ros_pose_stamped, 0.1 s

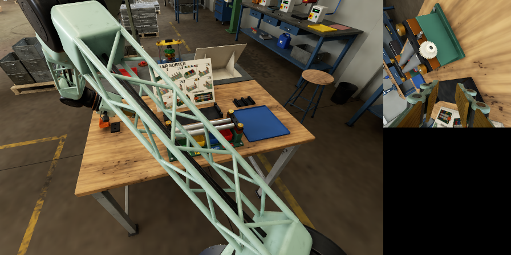R 768 235 144, 1 -82 -57, 58 47 -67, 36. Base. Head -15 45. Camera 59 189 738, 68 -18 -71, -26 -97 0
pose: {position: {x: 0.7683, y: 0.2348, z: 0.1440}, orientation: {x: 0.267, y: 0.844, z: -0.441, w: 0.145}}
gripper: {position: 0.0365}
base: {forward: 0.0000, left: 0.0000, turn_left: 0.000}
head: {pan: -0.261, tilt: 0.785}

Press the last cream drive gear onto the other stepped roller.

pose: {position: {x: 0.7940, y: 0.2336, z: 0.1490}, orientation: {x: 0.160, y: 0.888, z: -0.421, w: 0.091}}
base: {forward: 0.0000, left: 0.0001, turn_left: 0.000}
head: {pan: -0.262, tilt: 0.785}
